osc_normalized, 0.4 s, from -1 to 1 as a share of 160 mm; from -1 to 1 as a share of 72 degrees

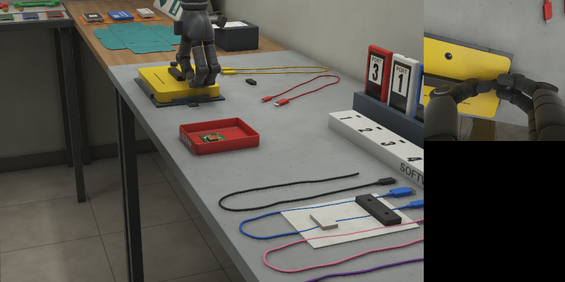R 534 -580 888, 0 0 -100, -57 -82 0, 7, tips 0 -15 158, 15 14 160, -15 14 160. Base. Camera -637 -1195 1278, 83 41 -37, 44 -90 -1

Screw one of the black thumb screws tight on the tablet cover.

[0.010, -0.008, 0.000, -0.002, 0.003, -0.592, 1.00, 0.000, 0.000, 0.000, 0.000, 0.000, 0.000, 0.000, 0.000, 0.000, 0.000, 0.000, 0.000]
